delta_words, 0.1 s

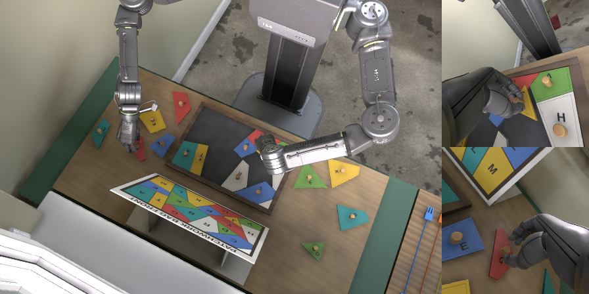R -306 1227 521, 0 100 0, -23 0 -97, 26, tips 13 20 105, 20 59 105, 5 59 106, -8 34 56, -18 33 50. L 139 1227 492, 0 100 0, 14 0 -99, 7, tips 12 -29 105, 20 -48 105, 6 -51 105, -9 -31 53, -18 -34 46. Base. Camera 1280, -1 92 38, 100 1 0

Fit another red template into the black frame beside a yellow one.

R right 3 up 1 near 1 open 1t500500500i500499500m500500500r500499499l500500500 L right 1 down 1 near 1 close 7t500495499i500502499m500504498r500500500l501500501 B500500500
